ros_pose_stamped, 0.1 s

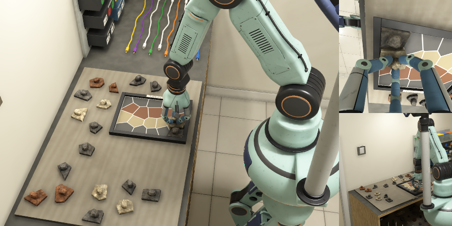R 360 -95 56, 3 0 -100, 94 -33 2, 17, tips 0 -15 146, 13 8 147, -17 10 146. Base. Camera 222 876 1145, 11 -67 -73, -99 -17 1
pose: {position: {x: 0.3598, y: -0.0951, z: 0.0560}, orientation: {x: 0.815, y: 0.579, z: 0.010, w: 0.008}}
gripper: {position: 0.0174}
thumb: {thumb_x: 0.0000, thumb_y: -0.0148, thumb_z: 0.1457}
index: {index_x: 0.0132, index_y: 0.0082, index_z: 0.1466}
middle: {middle_x: -0.0170, middle_y: 0.0098, middle_z: 0.1462}
base: {forward: 0.0000, left: 0.0000, turn_left: 0.000}

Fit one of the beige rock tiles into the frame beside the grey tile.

pose: {position: {x: 0.3598, y: -0.0951, z: 0.0510}, orientation: {x: 0.816, y: 0.579, z: 0.010, w: 0.008}}
gripper: {position: 0.0027}
thumb: {thumb_x: 0.0000, thumb_y: -0.0048, thumb_z: 0.1401}
index: {index_x: -0.0047, index_y: 0.0017, index_z: 0.1374}
middle: {middle_x: 0.0011, middle_y: 0.0008, middle_z: 0.1362}
base: {forward: -0.0001, left: 0.0001, turn_left: 0.000}
